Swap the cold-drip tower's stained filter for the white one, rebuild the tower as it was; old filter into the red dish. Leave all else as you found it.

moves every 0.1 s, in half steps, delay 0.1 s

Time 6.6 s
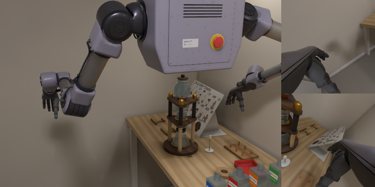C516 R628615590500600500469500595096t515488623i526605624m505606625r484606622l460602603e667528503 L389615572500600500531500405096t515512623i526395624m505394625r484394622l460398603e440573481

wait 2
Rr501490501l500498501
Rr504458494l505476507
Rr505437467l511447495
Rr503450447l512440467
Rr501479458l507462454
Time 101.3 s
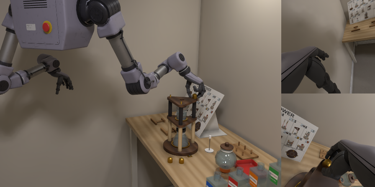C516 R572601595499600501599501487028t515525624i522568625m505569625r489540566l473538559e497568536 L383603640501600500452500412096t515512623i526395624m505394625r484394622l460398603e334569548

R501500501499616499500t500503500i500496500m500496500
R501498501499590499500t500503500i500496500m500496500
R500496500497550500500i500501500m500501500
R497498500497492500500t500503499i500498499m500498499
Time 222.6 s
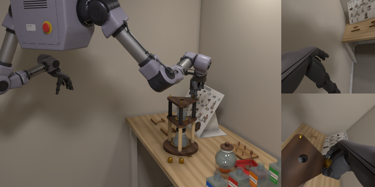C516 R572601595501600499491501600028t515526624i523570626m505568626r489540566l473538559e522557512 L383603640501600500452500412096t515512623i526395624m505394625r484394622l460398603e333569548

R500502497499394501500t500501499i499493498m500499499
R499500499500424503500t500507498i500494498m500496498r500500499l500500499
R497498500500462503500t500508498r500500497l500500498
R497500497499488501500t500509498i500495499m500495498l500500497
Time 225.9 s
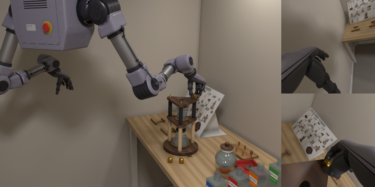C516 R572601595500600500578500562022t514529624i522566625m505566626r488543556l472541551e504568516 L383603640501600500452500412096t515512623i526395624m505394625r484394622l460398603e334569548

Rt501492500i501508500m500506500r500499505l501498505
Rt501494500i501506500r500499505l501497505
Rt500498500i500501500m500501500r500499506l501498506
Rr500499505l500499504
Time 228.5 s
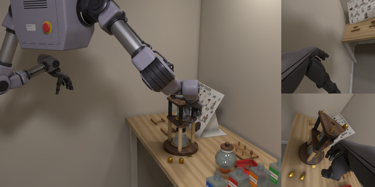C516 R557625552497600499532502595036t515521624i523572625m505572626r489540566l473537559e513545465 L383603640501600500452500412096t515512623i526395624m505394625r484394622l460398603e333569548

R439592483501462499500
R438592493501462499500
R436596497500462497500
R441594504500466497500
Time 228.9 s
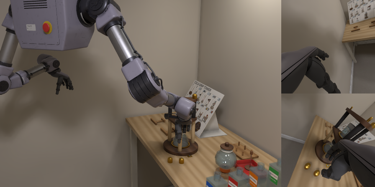C516 R544645549499600500506500600036t515521624i523572625m505572626r489540566l473537559e502555468 L383603640501600500452500412096t515512623i526395624m505394625r484394622l460398603e334569548

R452590507501470499500
R470578505501478499500
R489554503500488500500
R499530499
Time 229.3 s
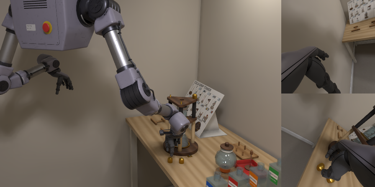C516 R535662550500600500487500599036t515521624i523572625m505572626r489540566l473537559e494565479 L383603640501600500452500412096t515512623i526395624m505394625r484394622l460398603e334569548

hold
R501500499
hold
hold
hold
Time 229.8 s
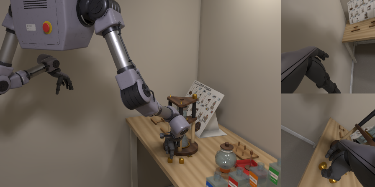C516 R535664550500600500486500599036t515521624i523572625m505572626r489540566l473537559e494567483 L383603640501600500452500412096t515512623i526395624m505394625r484394622l460398603e334569548

R500514500
R499530501t500502500i500498500m500497499
R497538503t500506500i499494500m500494499
R499532501t500509500
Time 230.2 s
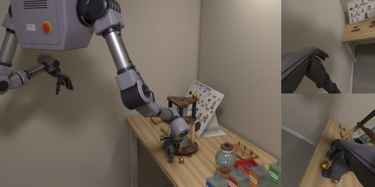C516 R535668550500600500486500599033t515522624i523571625m505570625r489540566l473537559e494568485 L383603640501600500452500412096t515512623i526395624m505394625r484394622l460398603e334569548

R501520499t500505500i499494500m500495500
Rt500504500i499494500m500496500
R500502500t500504500m500496500
Rt501504499i500498499m500499499
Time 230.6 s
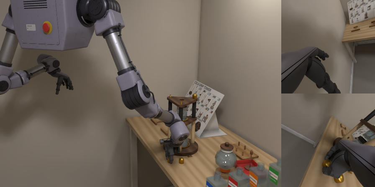C516 R535672550500600500486500599021t515528625i522564626m505565625r489540566l473537559e494569489 L383603640501600500452500412096t515512623i526395624m505394625r484394622l460398603e334569548

Rt501511497i500496498m500497498r500500498l500500498
Rt502517494i500493497m500494497r500500497
R500500500l500500497
Ri499491497m500492497r500500497
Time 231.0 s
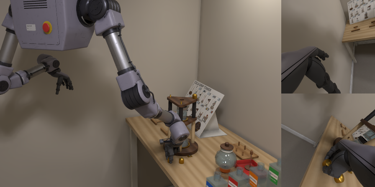C516 R535672550500600500486500599018t515531624i522564625m505564624r489540563l473538557e494569490 L383603640501600500452500412096t515512623i526395624m505394625r484394622l460398603e334569548

R500496500t501515496r500500497l500500498
R500480500501494499500l500500498
R500458500500486497500i499491498r500501497l500500498
R497434509497478494500
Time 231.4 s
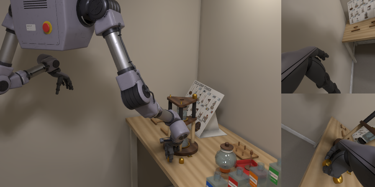C516 R535669550500600500484500599018t515531624i522563625m505564624r489540560l473538555e494569488 L383603640501600500452500412096t515512623i526395624m505394625r484394622l460398603e333569548

R492414517497472492500m500493498r500501497l500501498
R487400529498468487500
R485396533498466484500
R484394537500466486500r500501499l500501499
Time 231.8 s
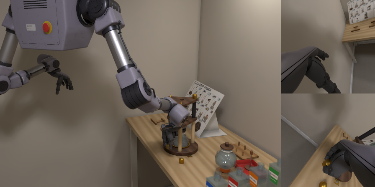C516 R533651554508600499464504593018t514531624i522563625m505564625r488541557l473538552e495565479 L383603640501600500452500412096t515512623i526395624m505394625r484394622l460398603e333569549

R484396540501466490500
R486396544501468493500
R487396551503470494500l500501499
R489400553503472500500
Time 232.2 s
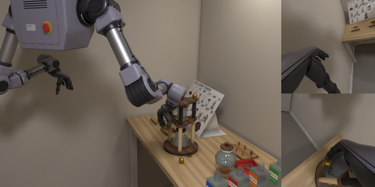C516 R530629563516599502444507582018t514531624i522563625m505564625r488542556l472539552e499561475 L383603640501600500452500412096t515512623i526395624m505394625r484394622l460398603e333569549

R489402555503474503500
R493406560500476506500
R495404567500478508500
R503410572499480510500
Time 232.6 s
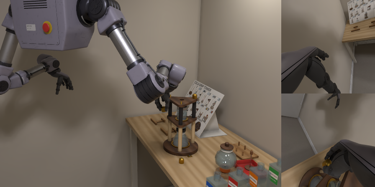C516 R528609575513599506429505571018t514531624i522563625m505564625r488542556l472540551e507560482 L383603640501600500452500412096t515512623i526395624m505394625r484394622l460398603e334569548

R512418577497480511500
R528430584495482511500
R542448584492486512500
R553474578490484510500
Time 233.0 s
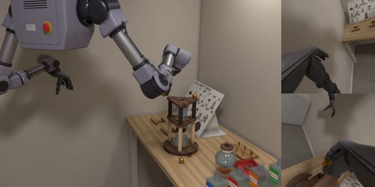C516 R532593591505600505420501560018t514531624i522563625m505564625r488542556l472540551e513563503 L383603640501600500452500412096t515512623i526395624m505394625r484394622l460398603e334569548

R551498562490480507500
R532510536494478503500
R515514514497480500500
R504516501499480499500
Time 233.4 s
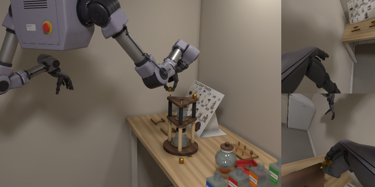C516 R540593601500600500413499548018t514531624i522563625m505564625r488542556l472540551e515560529 L383603640501600500452501412096t515512623i526395624m505394625r484394622l460398603e334569548

R501514499500482497500
R500514500500482500500
R500512500500486500500
R500506500500492500500
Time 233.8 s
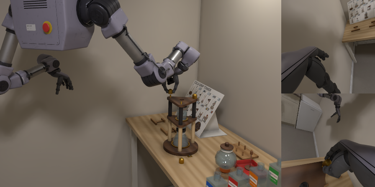C516 R540596601500600500407500537018t514531624i522563625m505564625r488542556l472540551e514559535 L383603640501600500452500412096t515512623i526395624m505394625r484394622l460398603e334569548

hold
hold
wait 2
R501502501
R501504501
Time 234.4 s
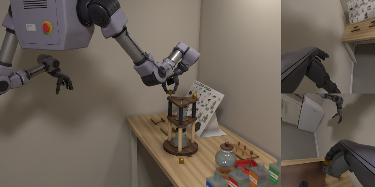C516 R540596601500600500406500535018t514531624i522563625m505564625r488542556l472540551e514559536 L383603640501600500452500412096t515512623i526395624m505394625r484394622l460398603e334569548

R501506501
R500510500
R500512500
R500512500
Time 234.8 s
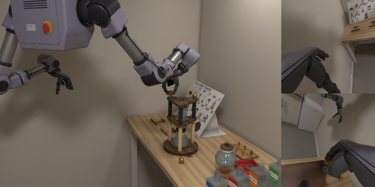C516 R541598601500600500406500535018t514531624i522563625m505564625r488542556l472540551e513559536 L383603640501600500452500412096t515512623i526395624m505394625r484394622l460398603e334569548

R500510500
R500510500
hold
R500500500
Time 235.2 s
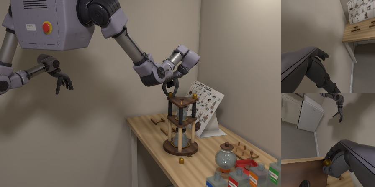C516 R541600601500600500406500535018t514531624i522563625m505564625r488542556l472540551e513559536 L383603640501600500452500412096t515512623i526395624m505394625r484394622l460398603e334569548

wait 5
R500500500500506500500
R500500500501544499500
R500502500501586499500
R497502500500608500500
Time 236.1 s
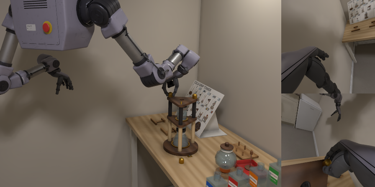C516 R541600601500600500411500546018t514531624i522563625m505564625r488542556l472540551e513561532 L383603640501600500452500412096t515512623i526395624m505394625r484394622l460398603e333569548

R497500500500614500500
R499500501501614499500
R497502503503614500500
R497500503503612500500t503515495m500492497
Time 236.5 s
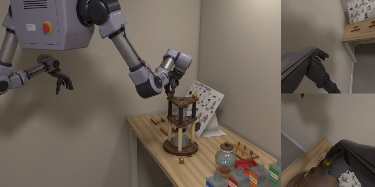C516 R540600601500600499469501595018t514531624i522563625m505564625r488542556l472540551e506567514 L383603640501600500452500412096t515512623i526395624m505394625r484394622l460398603e333569549

R500500503501612499500
R500502503500614497500
R500500503500616497500
R500500503499614499500
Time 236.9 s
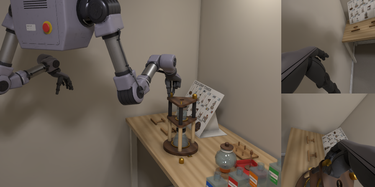C516 R540600602499600500547500588018t515530624i522563625m505563625r488542556l472540551e485575517 L383603640501600500452500412096t515512623i526395624m505394625r484394622l460398603e334569548

R500500503499614499500
R500500503499614499500
R500500503499616499500
R502500504499614499500
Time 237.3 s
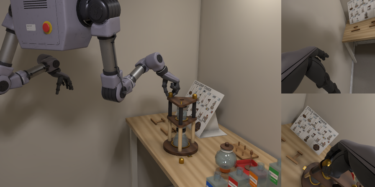C516 R540600602499600501596500527018t515530624i522563625m505563625r488542556l472540551e469575533 L383603640501600500452500412096t515512623i526395624m505394625r484394622l460398603e334569548

R502500504499612499500
R503500503499614499500
R501500501497606500500t502512497i500494498m500495498
R501500501497568500500t501504499i500498499m500498499
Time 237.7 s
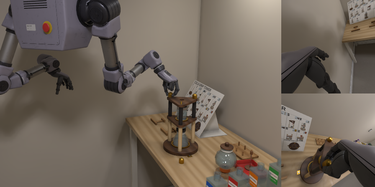C516 R541600602500600501586500449018t514530624i522563625m505563625r488542556l472540551e472569550 L383603640501600500452500412096t515512623i526395624m505394625r484394622l460398603e334569548

R500500500499518501500t501500500i500501500m500499500
R497500500500460500500t501499500m500501500
R497502500500414500500i500501500
R496502499500392500500t500499500i500501500
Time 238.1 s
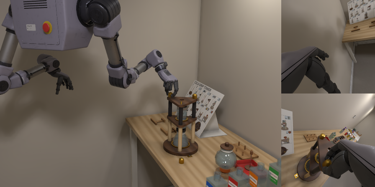C516 R541600603500600500576500435021t514528624i522564625m505565625r488542556l472540551e474567554 L383603640501600500452501412096t515512623i526395624m505394625r484394622l460398603e334569548

R499500499500388500500t500497500i500503500m500502500
R499500499500388500500t500496500i500504500m500504500
R499500499500388500500t500497500i500503500
R499500499500386500500i500502500m500501500r500499504l500499504
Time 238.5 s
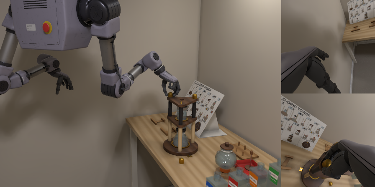C516 R540600602500600500600500506026t515526624i522567625m505568625r488542556l472540551e468574538 L383603640501600500452500412096t515512623i526395624m505394625r484394622l460398603e333569549

R500500497500388500500r500499505l501498505
R501500499501388501500r500499505l501498506
R501498499501386501500r500499505l500499504
R501498499501386501500m500501500r500499505l500500503
